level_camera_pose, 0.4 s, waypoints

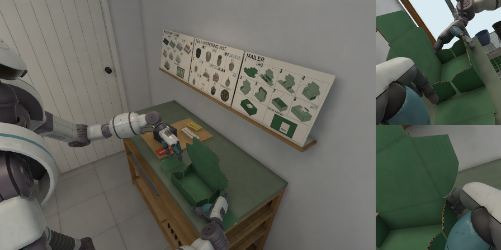R 79 835 627, -44 53 72, 82 -9 56, 119, tips 18 -17 148, 29 141 144, 5 137 153. L -82 797 886, 21 96 -17, -73 27 62, 41, tips 21 -15 153, 21 -99 155, 9 -54 93. Base. Camera 866, 0 55 84, 100 1 0
R520709407456553572582491556119t500500500i500500500m500500500 L480699472521596483427527562041t500500500i500500500m500500500 B500500500

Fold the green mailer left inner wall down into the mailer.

R519709408455554571582493557119t503518504i501498501m501481503 L481693469523595481427530562022t505481498 B499499500
